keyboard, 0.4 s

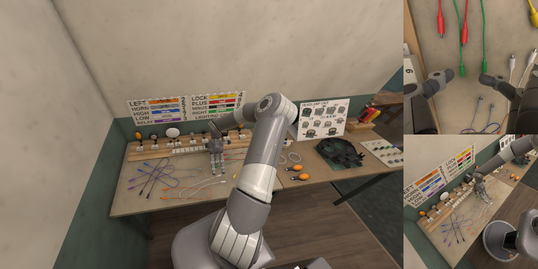R 88 845 602, 2 99 -11, 14 -11 -98, 45, tips 0 -44 170, 30 121 161, 0 25 160, -30 121 161. Base. Camera 891, 0 71 71, 100 0 0

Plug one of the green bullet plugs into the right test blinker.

> a11 f17 w4 q4 x20 thumb 0 11 -5
